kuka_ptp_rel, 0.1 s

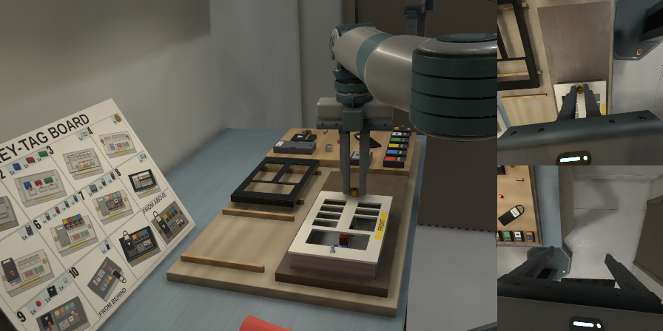R joints 101 62 -80 122 -75 104 -118, 476 -330 216, 0 0 -100, 0 -100 0, 128. L joints 91 69 -91 129 -89 90 161, 454 351 86, 0 0 -100, -98 -20 0, 18. Torso joints 626. Base. Camera 210 1177 469, 46 -81 -36, -88 -46 -7

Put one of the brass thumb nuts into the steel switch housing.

L: GRIP(0.4)
